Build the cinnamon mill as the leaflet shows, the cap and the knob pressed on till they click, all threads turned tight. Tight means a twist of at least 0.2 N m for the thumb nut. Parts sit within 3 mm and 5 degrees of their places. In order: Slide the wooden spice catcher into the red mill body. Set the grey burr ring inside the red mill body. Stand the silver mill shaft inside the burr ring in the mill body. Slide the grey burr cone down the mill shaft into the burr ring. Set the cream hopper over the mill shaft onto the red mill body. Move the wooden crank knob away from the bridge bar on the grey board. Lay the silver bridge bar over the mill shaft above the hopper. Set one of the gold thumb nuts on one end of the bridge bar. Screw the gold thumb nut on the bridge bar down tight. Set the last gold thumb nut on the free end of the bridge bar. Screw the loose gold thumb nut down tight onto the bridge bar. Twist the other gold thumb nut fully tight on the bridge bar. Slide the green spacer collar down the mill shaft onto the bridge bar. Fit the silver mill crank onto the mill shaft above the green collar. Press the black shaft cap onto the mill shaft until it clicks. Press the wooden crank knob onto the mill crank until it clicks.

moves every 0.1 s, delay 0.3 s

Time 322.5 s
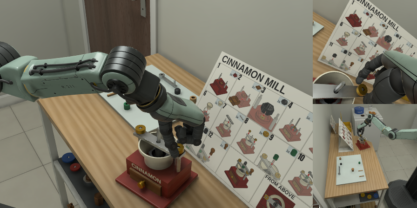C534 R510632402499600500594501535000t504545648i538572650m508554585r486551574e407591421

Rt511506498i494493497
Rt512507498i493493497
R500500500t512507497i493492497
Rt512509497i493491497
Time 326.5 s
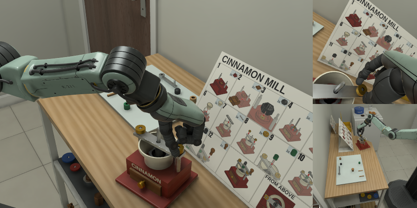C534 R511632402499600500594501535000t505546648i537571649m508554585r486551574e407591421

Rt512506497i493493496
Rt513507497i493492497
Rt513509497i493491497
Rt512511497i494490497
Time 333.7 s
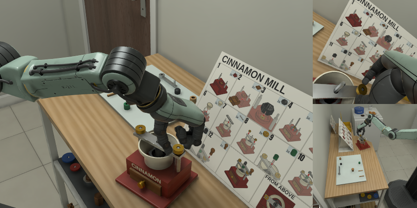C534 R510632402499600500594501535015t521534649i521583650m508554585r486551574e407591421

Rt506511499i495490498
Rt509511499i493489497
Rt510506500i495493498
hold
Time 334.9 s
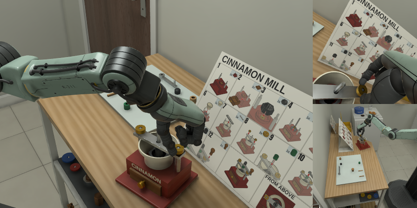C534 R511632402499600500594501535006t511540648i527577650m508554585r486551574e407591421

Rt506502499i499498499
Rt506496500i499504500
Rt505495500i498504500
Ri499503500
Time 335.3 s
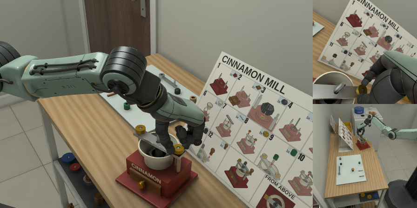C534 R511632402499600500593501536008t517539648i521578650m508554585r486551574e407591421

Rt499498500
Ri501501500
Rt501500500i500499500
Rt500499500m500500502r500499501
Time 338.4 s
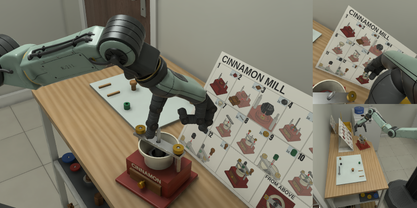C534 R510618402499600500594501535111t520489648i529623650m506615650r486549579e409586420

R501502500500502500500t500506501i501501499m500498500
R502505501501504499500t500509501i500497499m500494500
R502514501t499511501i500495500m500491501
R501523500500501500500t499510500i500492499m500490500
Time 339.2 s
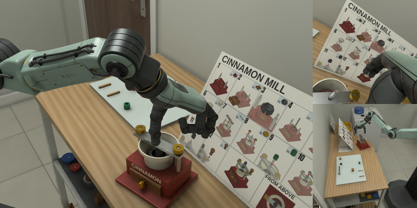C534 R511625402500600500595500531093t519501649i530613650m508615650r486549579e408589421

R500506500t500511500i500490500m500489500
Rt500510500i500490500m500489500
Rt500509500i500490500m500490500
Rt500508500i500489500m500490500
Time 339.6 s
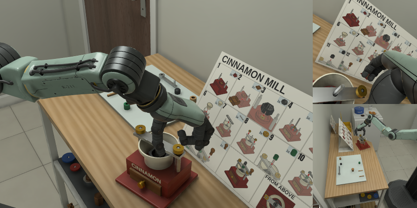C534 R511633402500600500595500531066t519515649i530600650m508601650r486549579e407592421

Rt500502500i500495500m500495500
Rt500502500i500495500m500495500
Rt500503500i500495500m500495500
R499500500500499500500t500504500i500495500m500495500
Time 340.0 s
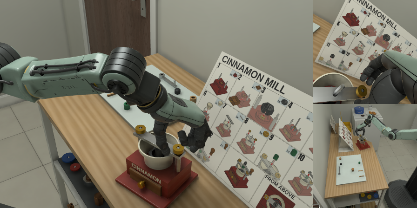C534 R511633402500600500595500531041t519526649i530586650m508588650r486549579e407592421

Rt500505500i500495500m500495500
Rt500505500i500495500m500495500
Rt500505500i500495500m500495500
R500500501t500505500i500494500m500495500
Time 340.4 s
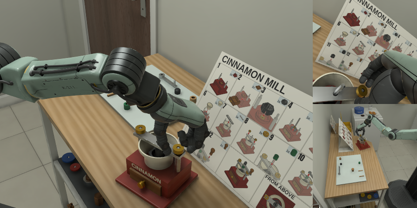C534 R511633402500600500595500532034t519529649i530581650m508582650r486549579e407592421

Rt500505500i500494500m500495500
Rt500500499i500499500m500495500
Rt500502499i500497499m500499499
Rt501517496i499491497m499494497r500500499
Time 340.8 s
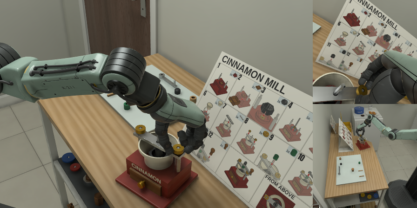C534 R511633402500600500595500532022t519534649i531575651m508575650r486549579e407592421

Rt503527492i498486495m499489495r500500496
Rt503527491i498486495
Rt503526491m500489495r500500497
Rt503526491i497486495r500500497
R501499500500505500500t503528490i497485495m499488495r500500497
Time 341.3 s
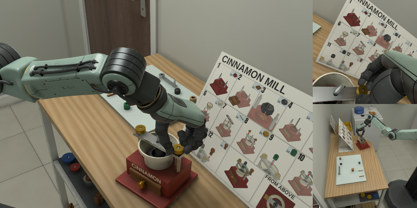C534 R511633402500600500595500532018t519536649i531573650m508573649r486549578e407592421

R500499500500512500500t503529490i497484495r500501497
R500499500499517500500t504531488i497483494m499487494r500501497
R501499500499518500500t505534486i496482493m500485493r500501497
R501500500500518500500t506535486i496481493m500484493r500501497
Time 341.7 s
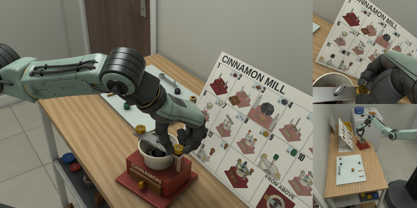C534 R511633402500600500595500531017t519537649i531573650m508573649r486549574e406593422

R500500499500518500500t508536486i496482493
R500499499500518500500r500501498
R500500499500518500500
R500500498499519500500t513536485r500501499
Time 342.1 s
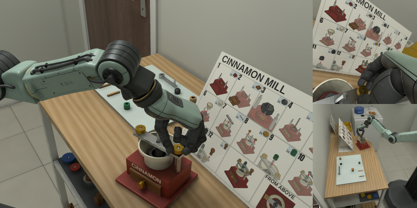C534 R511633402500600500600500503016t515537648i531571650m508573649r486550569e404599426

R500500498499519500500
R500500499500518500500
R500500499500518501500t515536485m499482491
R500500498499514501500
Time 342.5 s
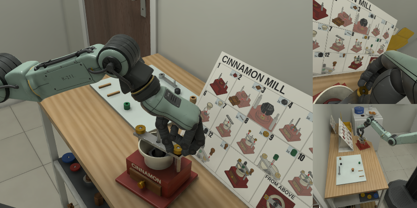C534 R511633403501600500597500476015t513537648i531570650m508574650r486552567e403603431

Rt518536485m498482491
R499499499500502500500
hold
Rt518534487m500485493
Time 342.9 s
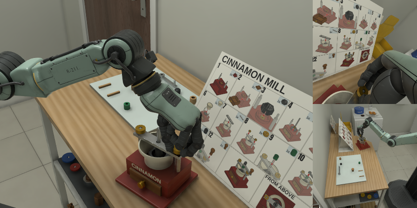C534 R511633402500600500588500453015t512537648i531570650m509573650r486552567e404604435

Rt509517495i498492497m500493497
Rt499500500i499500500m500501500
Ri500501500
Rt501500500m500501500
Rt501500500i500500499
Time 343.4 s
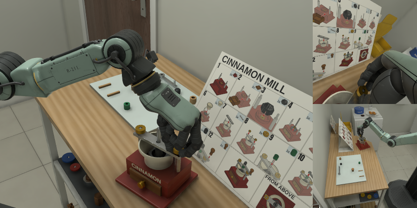C534 R511633402501600500588499452015t512538648i531571650m508572649r486552567e404604435

Rt501499499i499501499m500502500
Rt501496499i499505499m500505500r500499501
Rt505492500i499510500m500509500r500498506
Rt506494501r500497508
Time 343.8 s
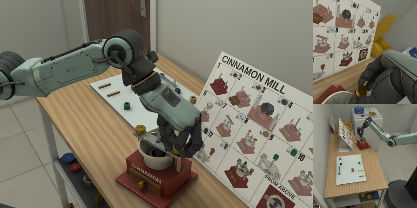C534 R511633402501600500587500451019t512535648i532574650m507574649r486552567e404604435

Rt505497501m501504501r500498508
Rt503500501i500501501r500499506
Ri500499500r500500504
hold
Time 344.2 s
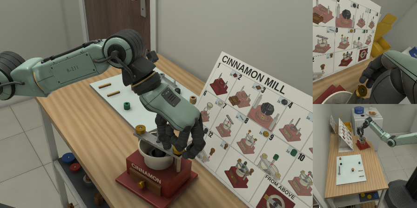C534 R511633402500600500587500451032t515530648i530581650m507581649r486550571e404604435

Rr500500501
R500500500500498500500
R500500500500495500500
R500500500500489500500
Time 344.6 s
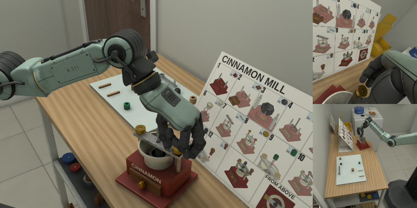C534 R511633402500600500587500451035t519529649i530583650m508583650r486549579e404604435

R499500500500483500500
R499500500500479500500
R500500500500475500500
R500500499500472500500
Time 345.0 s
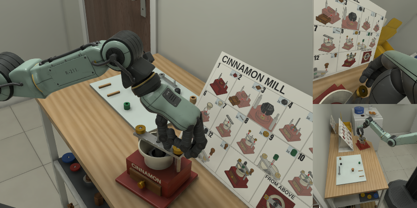C534 R511633402500600500593500463035t519529649i530583650m508583650r486548579e404604434

R500500499501471500500
R500500500501471500500
R500499500501472500500
R499499499500474500500
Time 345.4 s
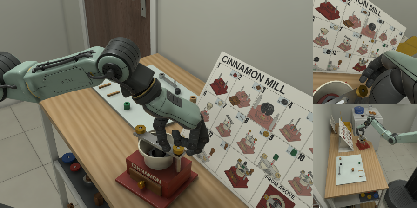C534 R511633402500600499600500502035t519529649i530583650m508583650r486548579e404601428

R500499500500478500500
R500499500501483500500
R500499500501488500500
R499500500500494500500
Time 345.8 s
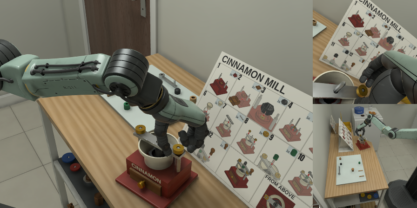C534 R511633402500600499590500543035t519529649i530583650m508583650r486548579e408590420

hold
hold
R500499500500500500500t500501500m500499500
R501499500500499500500t500505500i500497500m500495500
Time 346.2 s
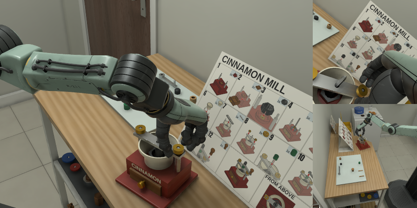C534 R511633402500600500583500556035t519529649i530583650m508583650r486548579e411580417

Rt500506500i500496500m500494500
Rt500506500i500496500m500494500
Rt500505500i500496500m500494500
Rt500500499i500496500m500494499
R500500501500501500500t500499499i500496500m500494499
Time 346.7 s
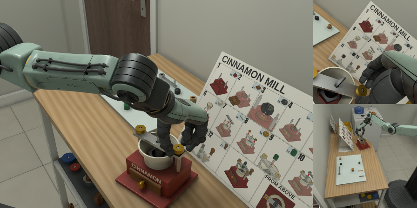C534 R511633402500600500582500557030t519532649i530581650m508580650r486548579e411578417

R500500501500507500500i500496500m500499499
R500500500500514500500i500495500
R499500500500518500500i501500500m500499500
R499500500500518500500t502514497i499495498m499492498r500500499
